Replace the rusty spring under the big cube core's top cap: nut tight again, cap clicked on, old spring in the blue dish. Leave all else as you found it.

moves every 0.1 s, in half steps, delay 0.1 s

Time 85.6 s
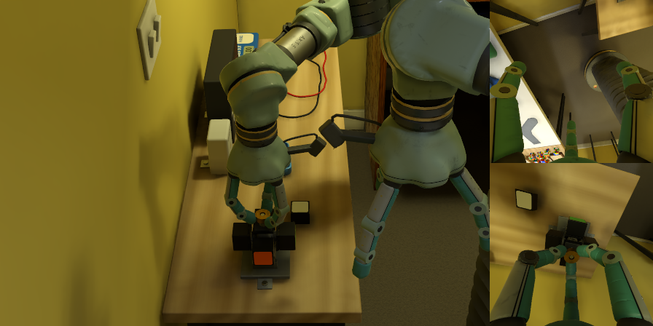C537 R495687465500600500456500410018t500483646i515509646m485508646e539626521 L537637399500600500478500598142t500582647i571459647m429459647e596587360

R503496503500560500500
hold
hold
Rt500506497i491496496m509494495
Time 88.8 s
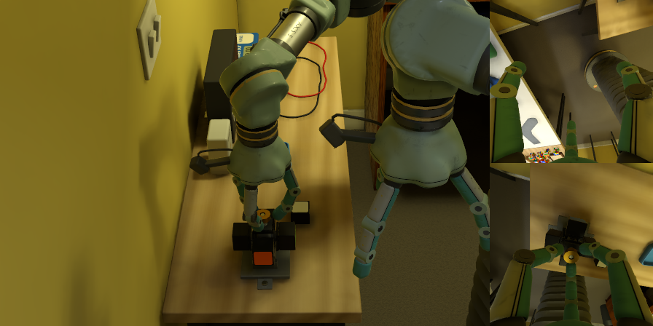C537 R495687465500600500524500597029t500478646i520511647m480511647e538615520 L537637399500600500478500598142t500582647i571459647m429459647e596588360

R503496503500356500500
R502496501500362500500t500503500i496498500m504498500
R502496501500400500500t500504500i495497500m505498500
R503498503500442500500m505498500
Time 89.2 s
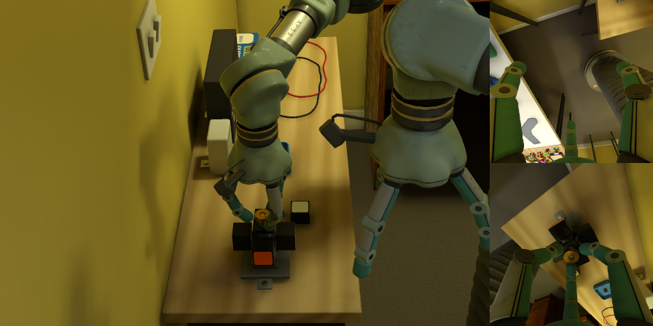C537 R495687465500600500448500586028t500478646i519511647m481511647e538613520 L537637399500600500478500598142t500582647i571459647m429459647e596588360

R503498503t500504501i495497500m505497500
R503498503500500500500t500504501i499500500m501500500e501512496
R503498503500544500500t500502499i496497498m504498498e501516496 Le495504503
R503500503500588500500t500505496i490494494m510495494
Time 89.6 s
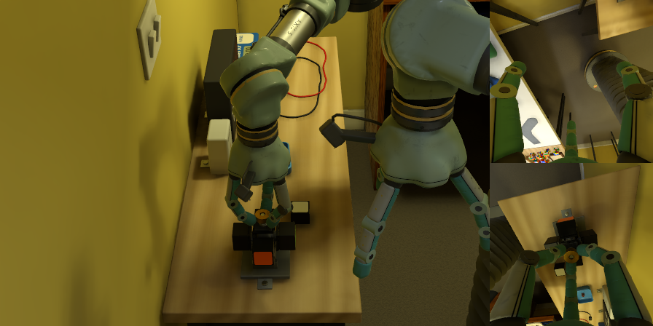C537 R495687465500600500429499571021t500482648i516509648m484509648e538613519 L537637399500600500478500598142t500582647i571459647m429459647e596588360

R503498503500620500500t500509495i485491492m515491492
R503498503498636501500t500510495i485493492
R503496503498642501500m513492493
R502496501498644501500
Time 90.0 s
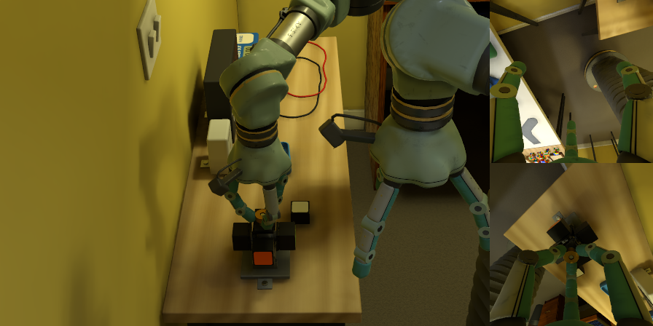C537 R495687465500600500476500597018t500482646i515508647m486509646e538615520 L537637399500600500478500598142t500582647i571459647m429459647e596588360

R502496501500646500500
R502496501500646500500
R502496501500646500500
R503496503500646500500
